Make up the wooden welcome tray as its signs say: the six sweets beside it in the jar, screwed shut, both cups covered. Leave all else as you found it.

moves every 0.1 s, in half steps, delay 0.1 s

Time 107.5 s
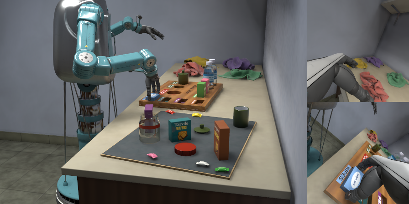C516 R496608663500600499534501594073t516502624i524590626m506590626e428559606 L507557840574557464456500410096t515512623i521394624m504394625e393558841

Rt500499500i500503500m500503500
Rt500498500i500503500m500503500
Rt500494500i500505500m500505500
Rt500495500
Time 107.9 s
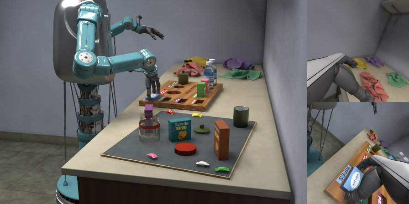C516 R496608663500600499534501594079t515500624i524594626m506594626e428559606 L507557840574557464456500410096t515512623i521394624m504394625e393558841

Ri500502500
hold
R500492500
R500478500e499498498
R500458500
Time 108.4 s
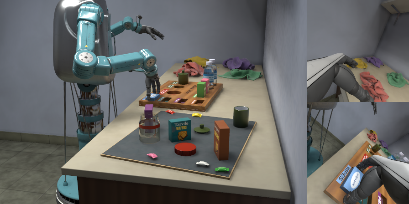C516 R496607663500600499534501594086t515496624i524597626m506597626e428559606 L507557840574557464456500410096t515512623i521394624m504394625e393558841

R500438500
R500432500
R500444500
R500464500
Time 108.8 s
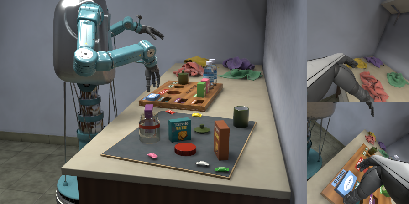C516 R496596663500600499534501594086t515496624i524597626m506597626e430555603 L507557840574557464456500410096t515512623i521394624m504394625e393558841

hold
hold
R500500500
hold
B499497501
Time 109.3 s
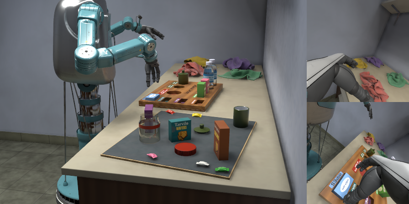C516 R496591663500600499534501594086t515496624i524597626m506597626e431553602 L507557840574557464456500410096t515512623i521394624m504394625e393558841

B495487505
B490474509
B485462513
B482453517
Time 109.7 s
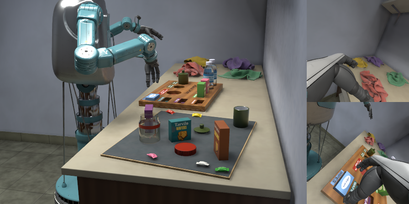C516 R496591659500600499533501594086t515496624i524597626m506597626e431553597 L503557836574557465457500410096t515512623i521394624m504394625e389558836

B480447520
B479444520
B479445520
B481450518
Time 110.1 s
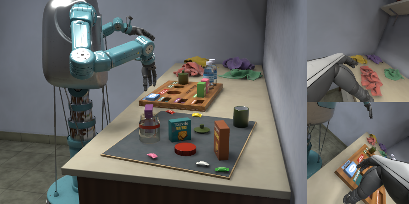C516 R492591640500600499528501596086t515496624i524597626m506597626e432553575 L490557818576557469462500407096t515512623i521394624m504394625e376558811

B484459515
B488469511
B493482507
B497493503
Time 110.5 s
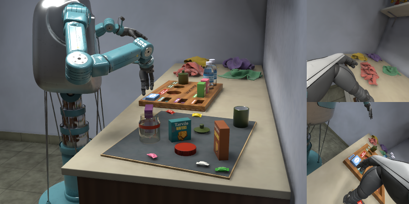C516 R490591625500600499523501597086t515496624i524597626m506597626e433553557 L480556802578557473467500406096t515512623i521394624m504394625e366558790

B496492503
B490482507
B483469512
B478458515
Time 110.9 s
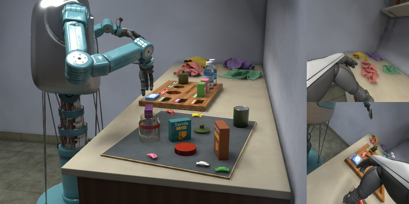C516 R490591622500600499522501598086t515496624i524597626m506597626e433553552 L477557799578557474468500405096t515512623i521394624m504394625e363558784

B474450517
B472447519
B472447519
B474449518
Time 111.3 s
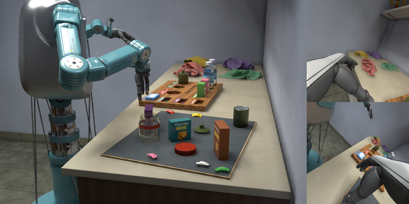C516 R486591603500600499516501599086t515496624i524597626m506597626e433553532 L463557780579557478473500404096t515512623i521394624m504394625e351558760

B477455516
B481464513
B486475509
B493487505
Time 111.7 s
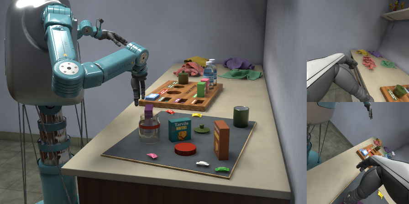C516 R483591586500600499512501599086t515496624i524597626m506597626e434553512 L452556760580557482478500402096t515512623i521394624m504394625e341558736

hold
hold
hold
hold
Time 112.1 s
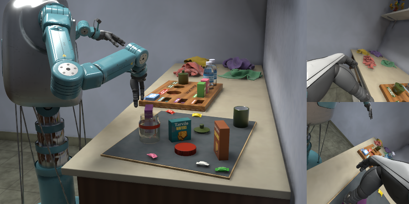C516 R483591584500600499511501599086t515496624i524597626m506597626e434553509 L450557758580557483479500402096t515512623i521394624m504394625e339558732

hold
hold
hold
R506496491
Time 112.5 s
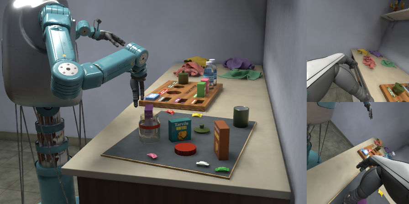C516 R483591584500600499511501599086t515496624i524597626m506597626e434553509 L450557758580557483479500402096t515512623i521394624m504394625e339558732

R515490479500498500500t500499500i499501499m500502499
R524484465500496500500m500502499
R532478454500494500500m500501500
R537478447502492500500i500501500
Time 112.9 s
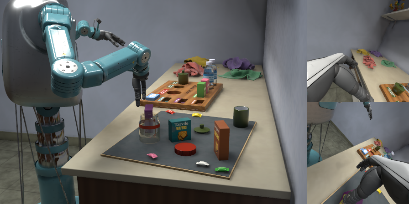C516 R485589579500600499509501600088t515495624i524598625m506598625e435551508 L450557758580557483479500402096t515512623i521394624m504394625e339558732

R537482447502492500500
R527494461500494500500
R516506477
R508508488
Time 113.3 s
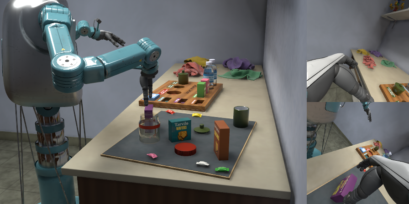C516 R493586569500600500504500600089t515495624i524599625m506599625e436547506 L450557758580557483479500402096t515512623i521394624m504394625e339558732

hold
hold
hold
hold
R499514504
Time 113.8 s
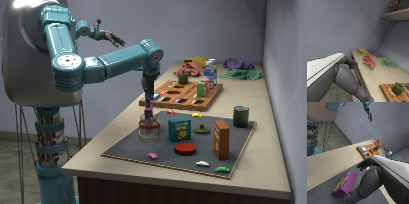C516 R494587568500600500504500600089t515495624i524599625m506599625e436547506 L450557758580557483479500402096t515512623i521394624m504394625e339558732

R499528506
R501538504
R500542502
R500536500
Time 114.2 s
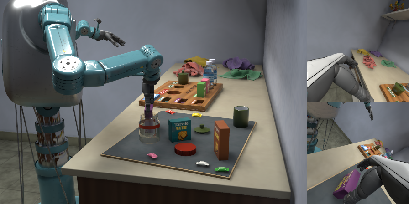C516 R494593569500600500504500600089t515495624i524599625m506599625e436549507 L450557758580557483479500402096t515512623i521394624m504394625e339558732

R500526500
R500512500
R500504500
hold
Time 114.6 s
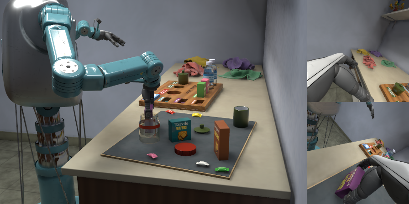C516 R493597568500600500504500600089t515495624i524599625m506599625e435551509 L450557758580557483479500402096t515512623i521394624m504394625e339558732

Rt500504500i500496500m500497500
Rt500506500i500494500m500495500
Rt500506500i500494500m500495500
Rt500506500i500495500m500495500
Rt500506500i500494500m500495500
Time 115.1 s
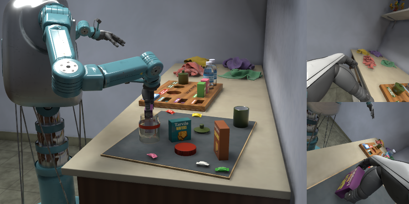C516 R494597569500600500504500600077t516501624i523592625m506594625e435551509 L450557758580557483479500402096t515512623i521394624m504394625e339558732

Rt500506500i500494500m500495500
Rt500501500i500499500m500495500
Rt500503500i500498500m500499500
Rt500508501i500496501m500499500
Rt500512501i500494501m500497500
R500498500t500513500i500494500m500495499
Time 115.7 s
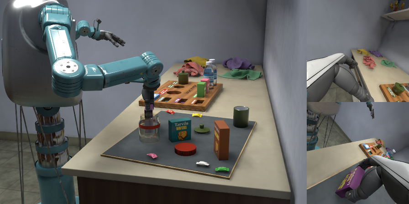C516 R494597569500600500504500600071t515504624i524589625m506590625e435551509 L450557758580557483479500402096t515512623i521394624m504394625e339558732

R500488500
R500474500m500495500
R500464500t501511500
R500464500
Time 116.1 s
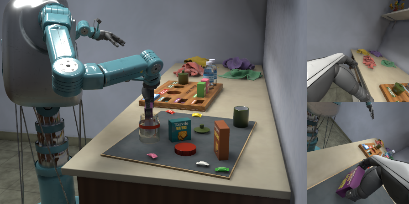C516 R493595568500600500504500600069t515506624i524589625m506589625e435550508 L450557758580557483479500402096t515512623i521394624m504394625e339558732

R500478500
R500492500
R500498500
hold
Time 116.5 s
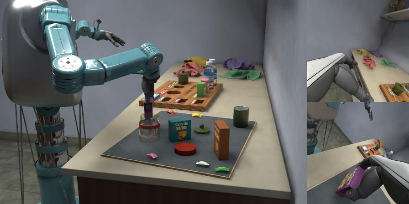C516 R493590568500600500504500600069t515506625i524589625m506589625e436548507 L450557758580557483479500402096t515512623i521394624m504394625e339558732

R500500502
R506500513
R515498530500502500500
R526496552500504500500
R533496571500506500500
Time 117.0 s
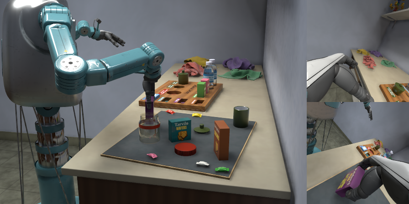C516 R495590571500600500504500600069t516506625i524589625m506589625e439549508 L450556758580557483479500402096t515512623i521394624m504394625e339558732

R539496584500510500500
R543496592500512500500
R546494595500512498500
R546494595502512498500
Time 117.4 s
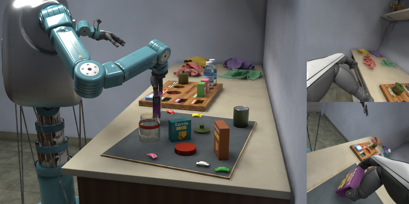C516 R503589588500600499511501599069t516506625i524589625m506589625e451556520 L450557758580557483479500402096t515512623i521394624m504394625e339558732

R546494595502512498500
R544496596500514498500
R543496594500514498500
R543496594500514500500
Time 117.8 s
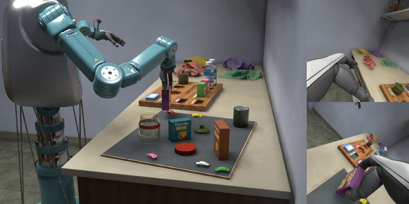C516 R513588609500600499520501598069t516506625i524589625m506589625e462560537 L450556758580557483479500402096t515512623i521394624m504394625e339558732

R545494593502512500500
R546494595502512498500
R546496595500512498500
R543500592500512498500
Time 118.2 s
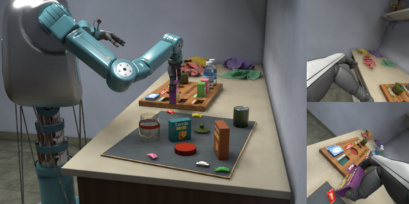C516 R522587629500600499529501596069t516506625i524589625m506589625e471560556 L450557758580557483479500402096t515512623i521394624m504394625e339558732

R539504582500510498500
R533512569502506498500
R522520545502504498500
R510524521
